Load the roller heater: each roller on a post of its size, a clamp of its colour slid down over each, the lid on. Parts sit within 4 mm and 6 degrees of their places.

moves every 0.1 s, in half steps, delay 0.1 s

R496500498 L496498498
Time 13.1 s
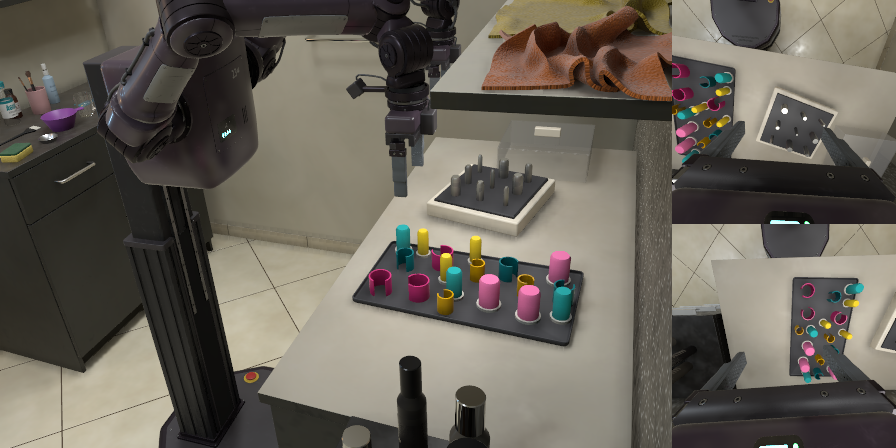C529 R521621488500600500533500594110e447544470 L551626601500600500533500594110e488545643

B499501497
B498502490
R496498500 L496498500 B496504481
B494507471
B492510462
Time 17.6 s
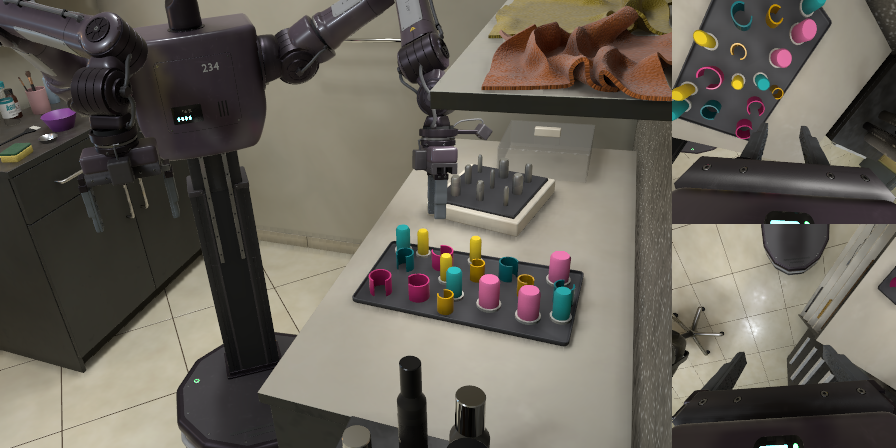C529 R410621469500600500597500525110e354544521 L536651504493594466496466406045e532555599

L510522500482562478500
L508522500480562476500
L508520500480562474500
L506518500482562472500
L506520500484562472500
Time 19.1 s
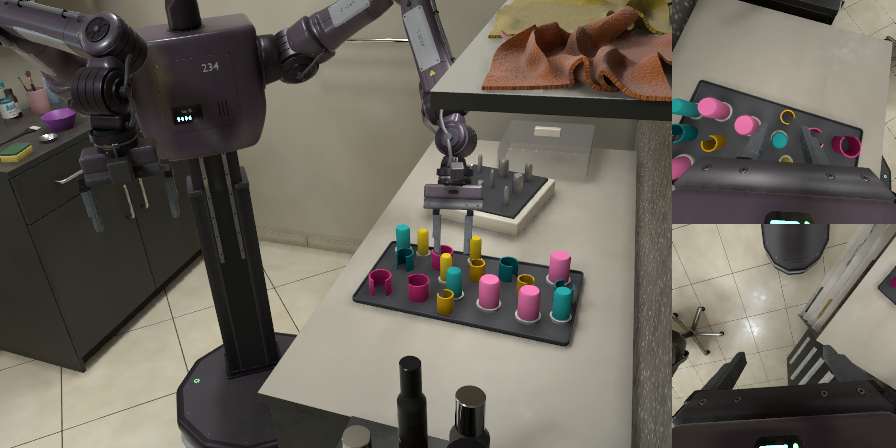C529 R410621469500600500597500525110e354544521 L542673504489588454403500523045e531557588

L496506502
hold
hold
hold
hold
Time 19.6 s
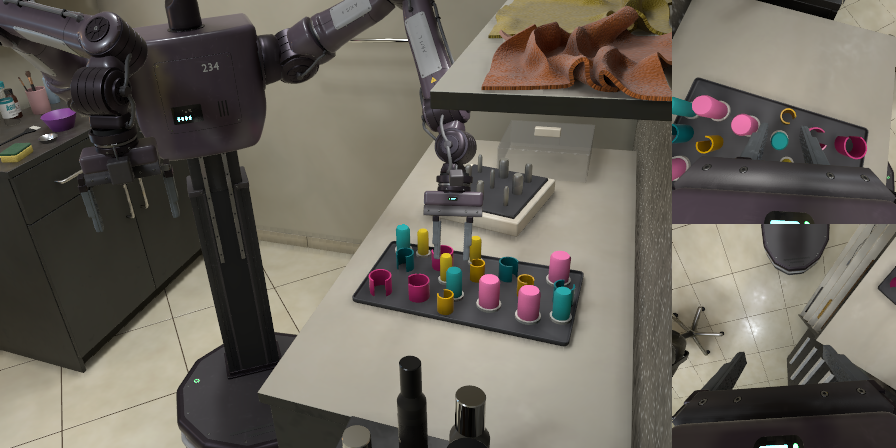C529 R409621469500600500597500525110e354544521 L542674504489588453403500522045e531557588

hold
L496496504
hold
hold
hold
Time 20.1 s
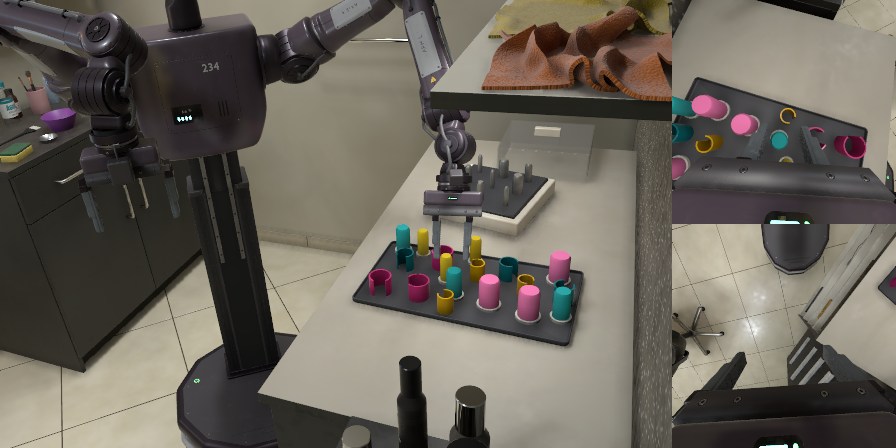C529 R409621469500600500597500525110e354544521 L542674504489588453403500522045e531557588

hold
L504516502
L508536504
L506552504
L502558504
L498554502
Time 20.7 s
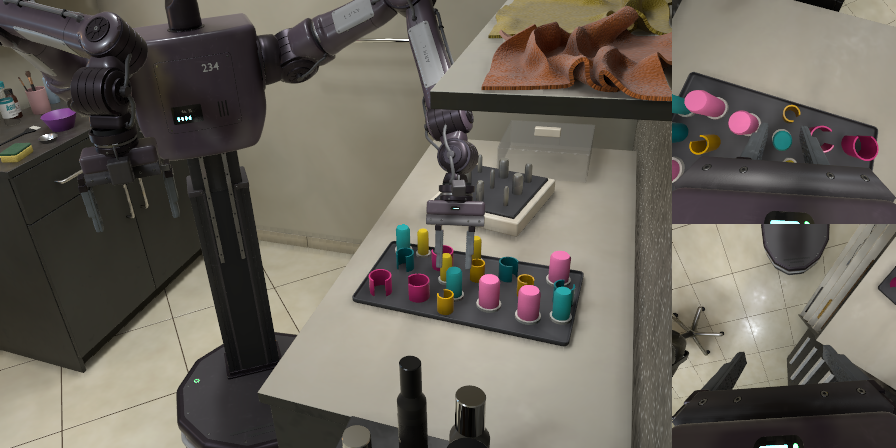C529 R410621469500600500597500525110e354544521 L543683504489588454403500523045e534565584

L496544502
L496522502
L498504504
hold
L498496502500500500483
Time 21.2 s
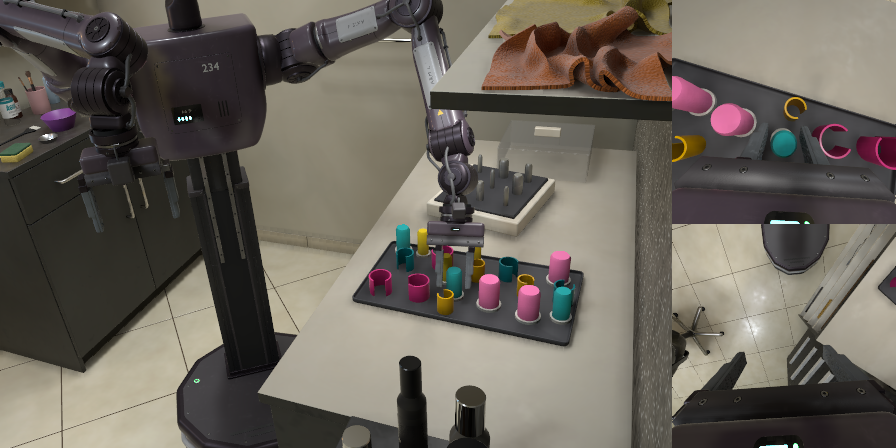C529 R409621469500600500597500525110e354544521 L543691504489588453403500523045e535569582

hold
hold
L498498502
hold
L498498502500500498496
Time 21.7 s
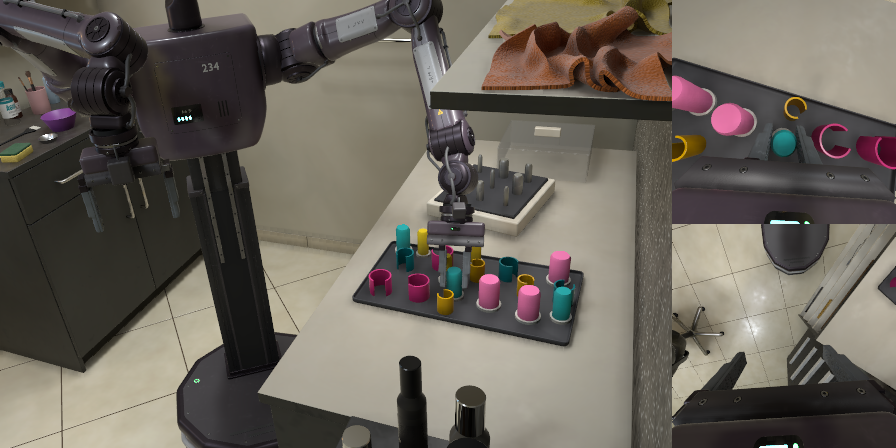C529 R410621469500600500597500525110e354544521 L543691504489588454403500523031e535569582

hold
L498498502500500500496
hold
hold
hold
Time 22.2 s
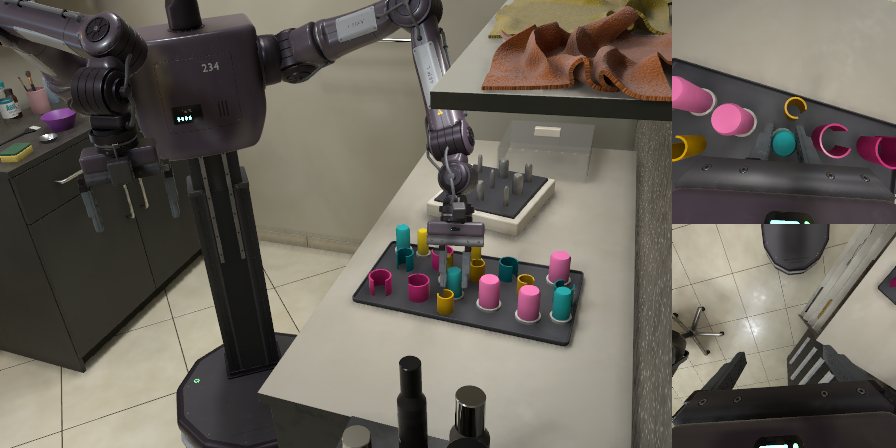C529 R410621469500600500597500525110e354544521 L543691504489588454403500523031e535569581

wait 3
L498478502
L498454502
L498424502
L496404504e480442528
L500398510e476438534
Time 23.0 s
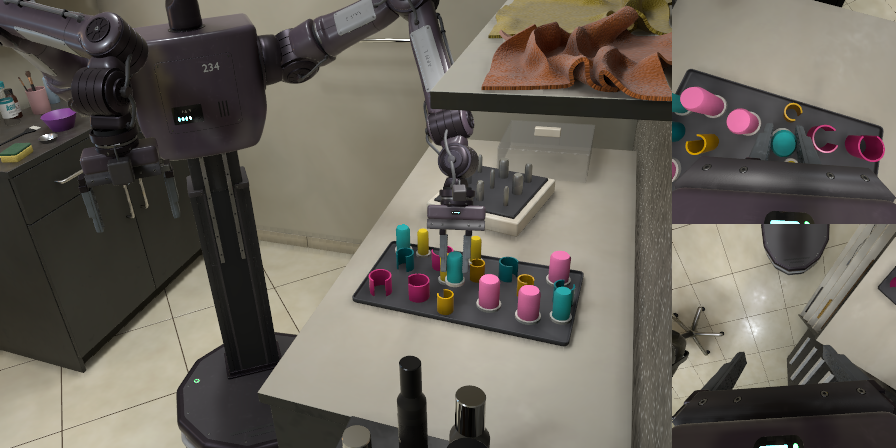C529 R410621469500600500597500525110e354544521 L543676505489588453403500522031e532559588

L510404522e476446540
L526428546
L542456572
L552480584
L552494588
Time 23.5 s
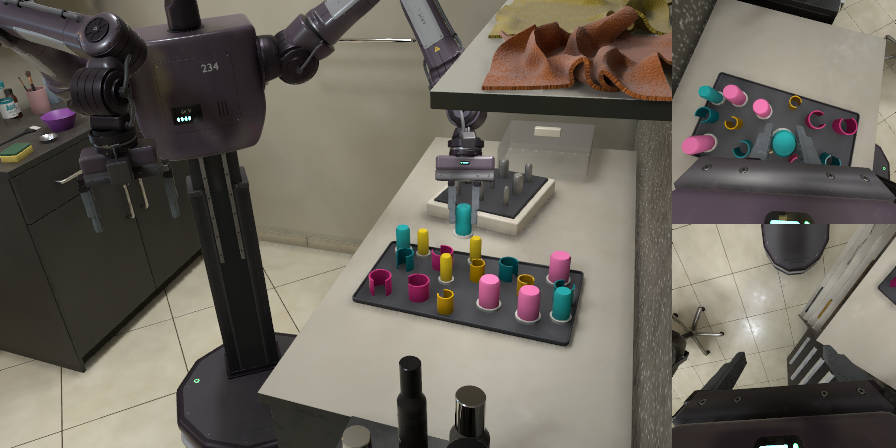C529 R410621469500600500597500525110e354544521 L552660519489588453403500522031e528548603

L552498588
L552498588
L550498590
L552498590
L552498590
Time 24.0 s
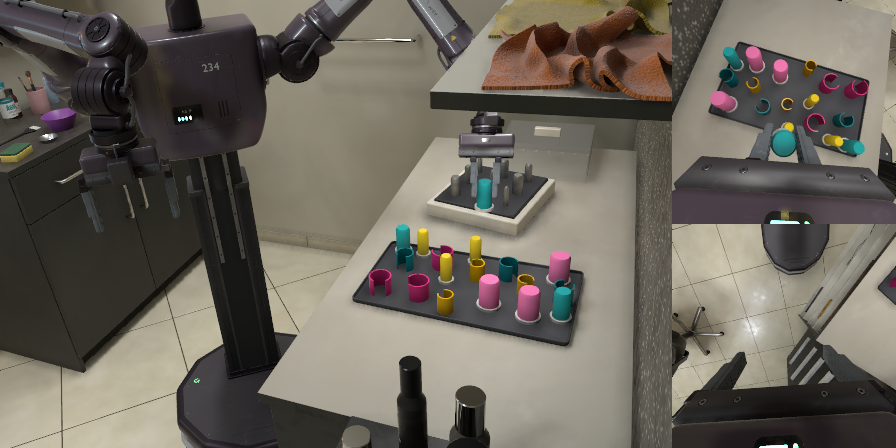C529 R409621469500600500597500525110e354544521 L568660544489588453403500522031e526547614

L552500588
L552500588
L552498588
L552498588
L552498590
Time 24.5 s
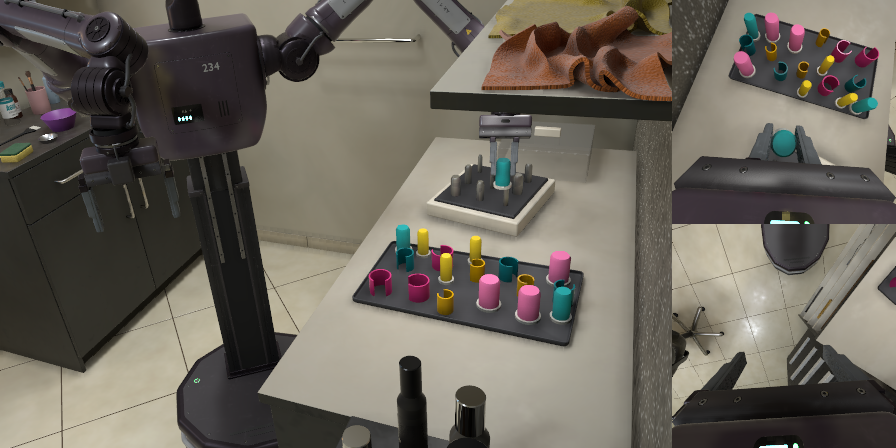C529 R410621469500600500597500525110e354544521 L583660568489588453403500523031e527551620

L552498590
L552498588
L552498588
L552498588
L552498586
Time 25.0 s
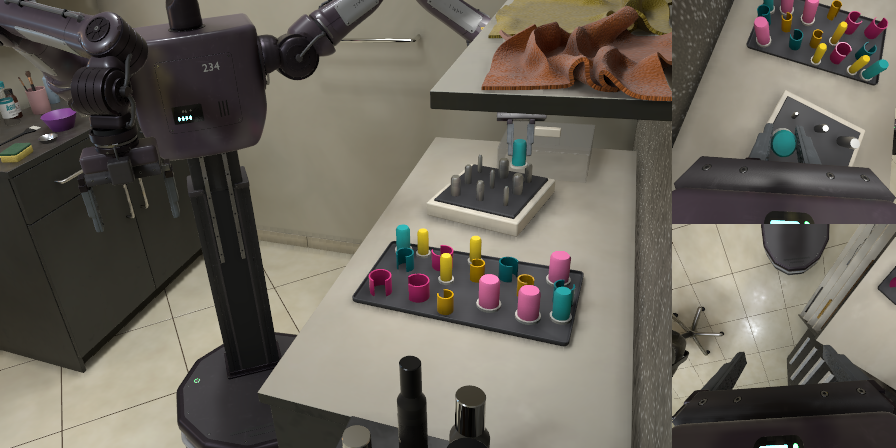C529 R410621469500600500597500525110e354544521 L599660593489588453403500522031e531560627

L548502582
L534514558
L518524532
L504516512
hold
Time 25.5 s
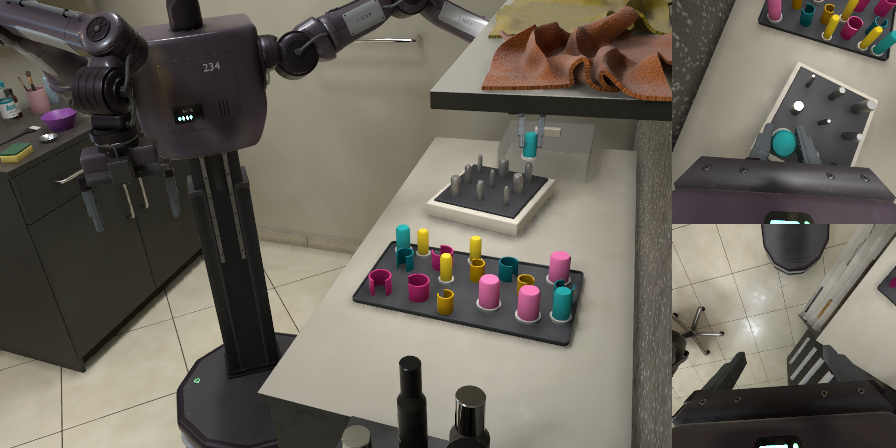C529 R410621469500600500597500525110e354544521 L607664606489588453403500522031e534572631

hold
hold
L498498502
hold
L498508500
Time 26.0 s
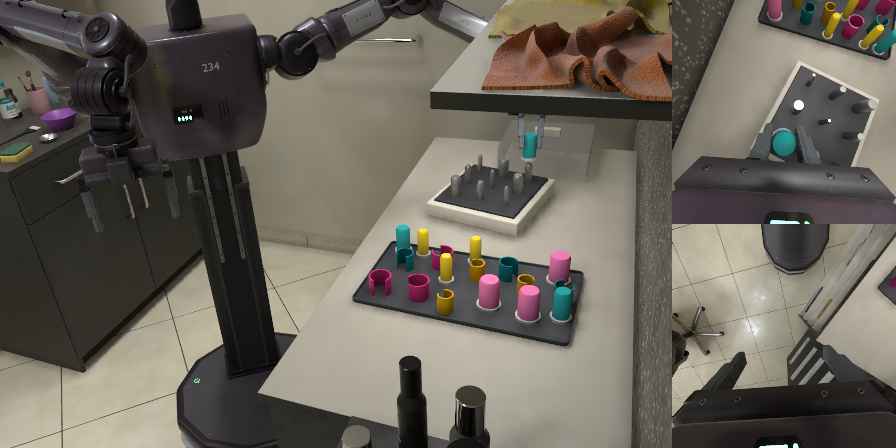C529 R410621469500600500597500525110e354544521 L607664606489588454403500522031e534572631

L500524500
L500540500
L498550500
L498554500500500498505
L498556502
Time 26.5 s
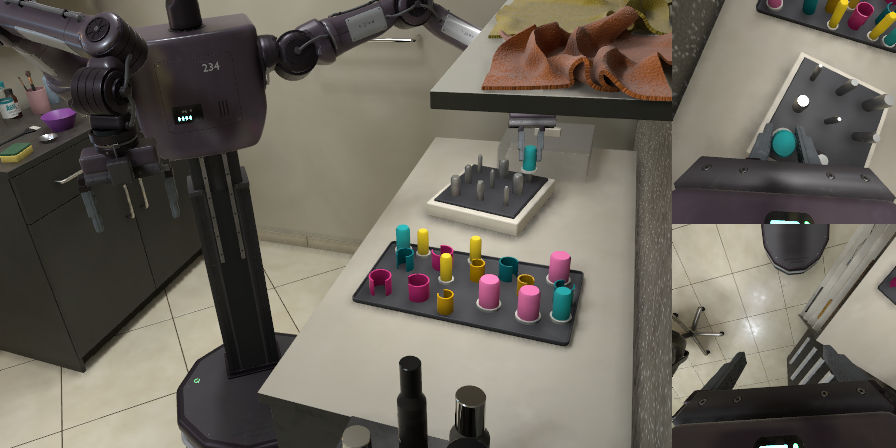C529 R410621469500600500597500525110e354544521 L607675606489588453403500522031e537580630

L498540502
L498516500
hold
hold
hold
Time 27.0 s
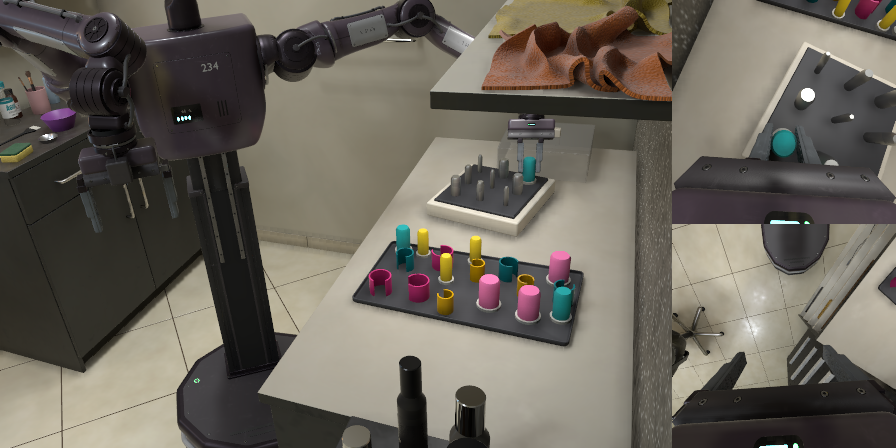C529 R409621469500600500597500525110e354544521 L607680606489588453403500523031e538584630

hold
hold
L498506502500500500512
hold
hold
hold
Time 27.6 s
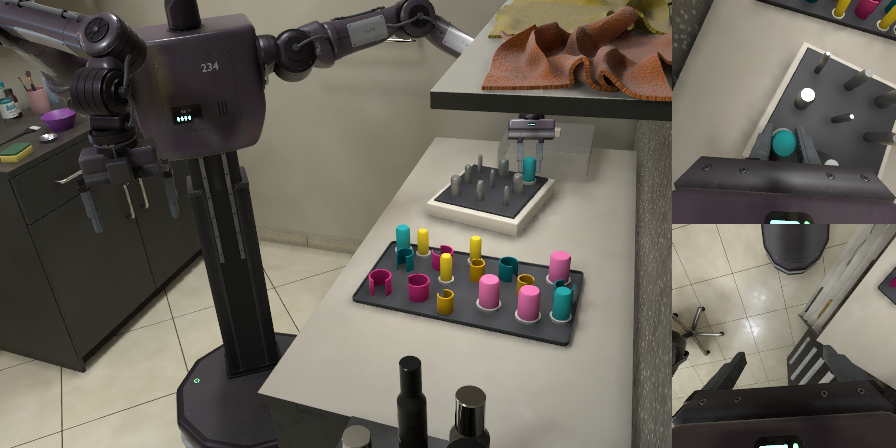C529 R409621469500600500597500525110e354544521 L607680606489588453403500523031e538584630

hold
hold
L496484502
L496462502
L494438500
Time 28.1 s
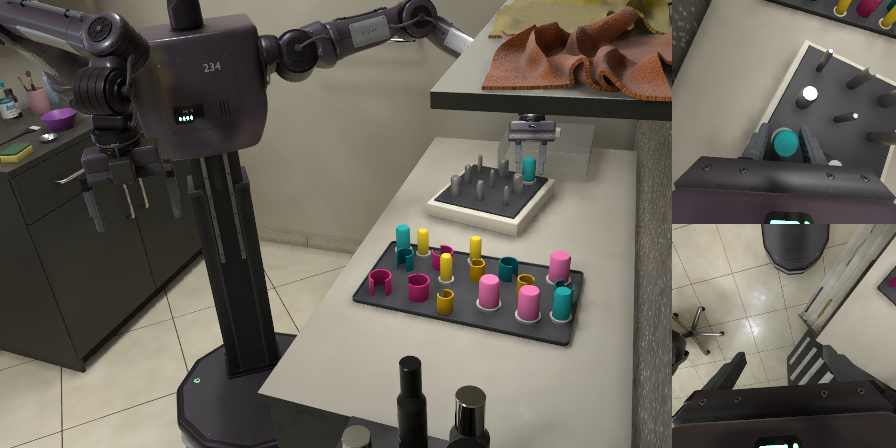C529 R410621469500600500597500525110e354544521 L608680606489588453403500523043e537582630

L496414494
L496420476500496500510
L494450452500488500500
L492478426498482500500
L492492406498480500500
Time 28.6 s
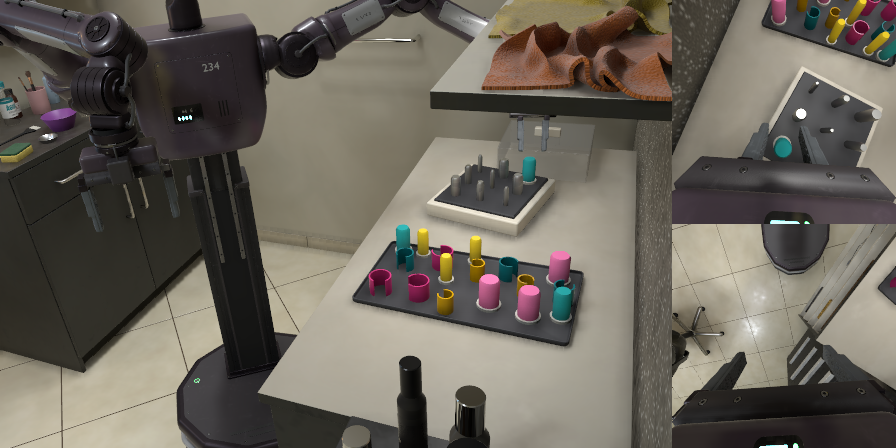C529 R409621469500600500597500525110e354544521 L607663598493588453401500516043e534567627

L490496398500478500500
L490496396500478500500
L488496396500478500500
L490496398500476500500
L490496396498476500500
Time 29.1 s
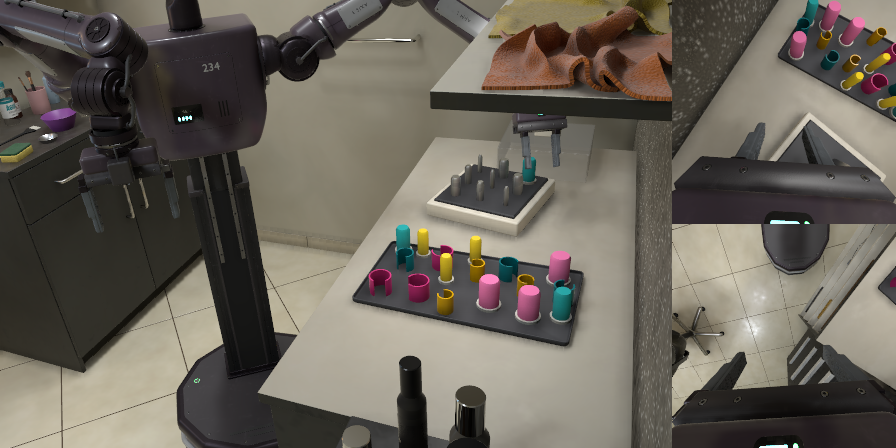C529 R410621469500600500597500525110e354544521 L605662568502588453400500495053e534561619

L490498396498478500500
L490498398500478500500
L490498398500478498500
L490496396500478498500
L490494396500478500500
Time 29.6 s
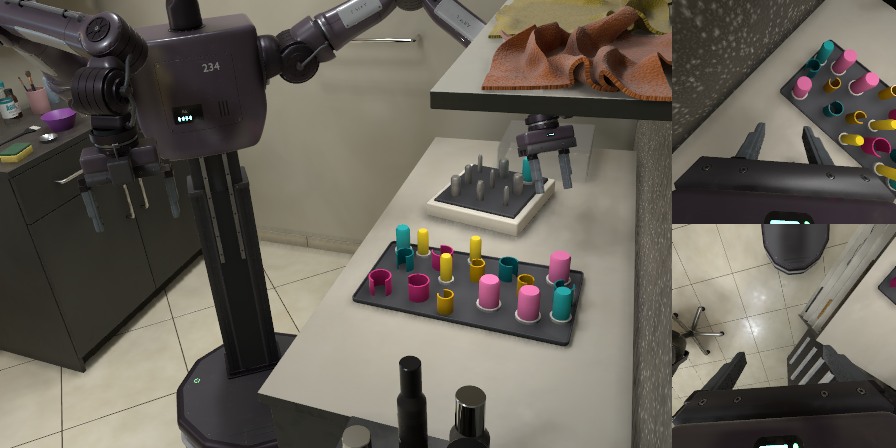C529 R410621469500600500597500525110e354544521 L603663539513588454404500474053e536563609

L490498406500476500500
L492504420498474498500
L492522432498480498500
L492548442
L492560458
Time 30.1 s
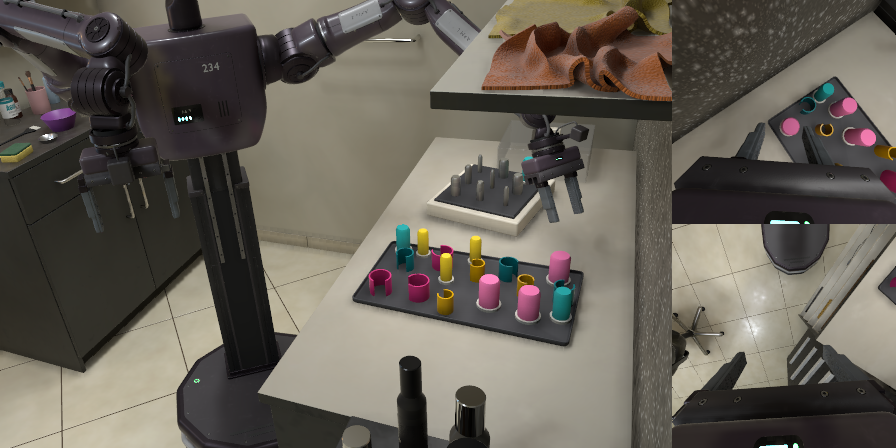C529 R409621469500600500597500525110e354544521 L601667516522588458411500454053e538570593

L494556480
L496536496
L498512504
hold
hold
